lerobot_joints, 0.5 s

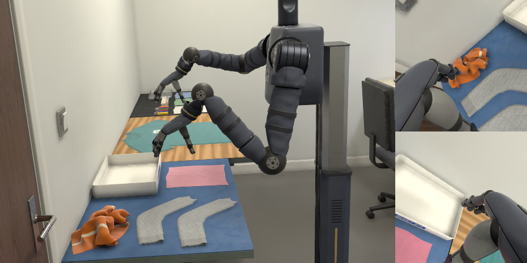R joints 43 63 -39 117 -129 77 -137, 528 -306 333, 0 0 -100, 100 0 0, 96, tips 15 -12 123, 21 106 124, 4 106 125, -13 107 122, -28 104 102. L joints 9 8 -2 131 6 -103 7, 459 222 267, 0 0 -100, -100 0 0, 96, tips 15 12 123, 21 -106 124, 4 -106 125, -13 -107 122, -28 -104 102. Torso joints 860. Base. Camera 271 1752 748, 7 -96 -26, -100 -5 -6
{"right_j1.pos": 43.2, "right_j2.pos": 63.2, "right_j3.pos": -39.3, "right_j4.pos": 117.3, "right_j5.pos": -129.2, "right_j6.pos": 77.4, "right_j7.pos": -137.3, "right_grip.pos": 100, "right_thumb_x.pos": 14.9, "right_thumb_y.pos": -12.0, "right_thumb_z.pos": 123.1, "right_index_x.pos": 21.1, "right_index_y.pos": 105.6, "right_index_z.pos": 124.2, "right_middle_x.pos": 3.9, "right_middle_y.pos": 106.3, "right_middle_z.pos": 125.3, "right_ring_x.pos": -12.5, "right_ring_y.pos": 106.7, "right_ring_z.pos": 121.6, "right_little_x.pos": -28.2, "right_little_y.pos": 104.4, "right_little_z.pos": 102.2, "left_j1.pos": 8.7, "left_j2.pos": 8.0, "left_j3.pos": -1.8, "left_j4.pos": 131.3, "left_j5.pos": 6.4, "left_j6.pos": -102.6, "left_j7.pos": 6.8, "left_grip.pos": 100, "left_thumb_x.pos": 15.0, "left_thumb_y.pos": 12.0, "left_thumb_z.pos": 123.1, "left_index_x.pos": 21.1, "left_index_y.pos": -105.6, "left_index_z.pos": 124.2, "left_middle_x.pos": 4.0, "left_middle_y.pos": -106.2, "left_middle_z.pos": 125.3, "left_ring_x.pos": -12.6, "left_ring_y.pos": -106.9, "left_ring_z.pos": 121.5, "left_little_x.pos": -28.2, "left_little_y.pos": -104.4, "left_little_z.pos": 102.2, "t1.pos": 859.9, "forward.pos": 0.0, "left.pos": 0.0, "turn_left.pos": 0.0}

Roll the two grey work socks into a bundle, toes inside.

{"right_j1.pos": 42.8, "right_j2.pos": 63.9, "right_j3.pos": -39.0, "right_j4.pos": 117.8, "right_j5.pos": -129.0, "right_j6.pos": 77.0, "right_j7.pos": -137.1, "right_grip.pos": 100, "right_thumb_x.pos": 14.9, "right_thumb_y.pos": -12.0, "right_thumb_z.pos": 123.1, "right_index_x.pos": 21.1, "right_index_y.pos": 105.6, "right_index_z.pos": 124.3, "right_middle_x.pos": 3.9, "right_middle_y.pos": 106.3, "right_middle_z.pos": 125.3, "right_ring_x.pos": -12.6, "right_ring_y.pos": 106.7, "right_ring_z.pos": 121.6, "right_little_x.pos": -28.2, "right_little_y.pos": 104.3, "right_little_z.pos": 102.2, "left_j1.pos": 8.6, "left_j2.pos": 7.9, "left_j3.pos": -2.2, "left_j4.pos": 131.6, "left_j5.pos": 6.0, "left_j6.pos": -102.7, "left_j7.pos": 7.0, "left_grip.pos": 100, "left_thumb_x.pos": 15.0, "left_thumb_y.pos": 11.9, "left_thumb_z.pos": 123.1, "left_index_x.pos": 21.1, "left_index_y.pos": -105.6, "left_index_z.pos": 124.2, "left_middle_x.pos": 4.0, "left_middle_y.pos": -106.2, "left_middle_z.pos": 125.3, "left_ring_x.pos": -12.6, "left_ring_y.pos": -106.9, "left_ring_z.pos": 121.5, "left_little_x.pos": -28.2, "left_little_y.pos": -104.3, "left_little_z.pos": 102.2, "t1.pos": 859.9, "forward.pos": 14.0, "left.pos": 0.4, "turn_left.pos": 3.5}
